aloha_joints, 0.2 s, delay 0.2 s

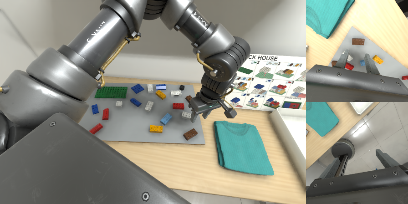R joints 166 63 -139 140 -84 36 155, 313 -415 337, 0 0 -100, 0 -100 0, 110. L joints 115 0 -122 105 -53 17 -115, 467 35 167, -1 0 -100, -79 62 1, 47. Torso joints 766. Base. Head 32 51. Camera 115 39 636, 53 33 -78, 53 -85 0
[2.005, 0.007, -2.138, 1.832, -0.925, 0.292, -2.012, 0.43, 2.899, 1.098, -2.420, 2.444, -1.463, 0.622, 2.707, 1.00, 0.766, 0.000, 0.000, 0.000, 0.558, 0.891]

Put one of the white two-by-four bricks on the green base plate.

[1.903, 0.021, -2.174, 1.685, -0.947, 0.272, -1.844, 0.43, 2.898, 1.097, -2.420, 2.444, -1.462, 0.623, 2.708, 1.00, 0.766, 0.000, 0.000, 0.000, 0.558, 0.891]
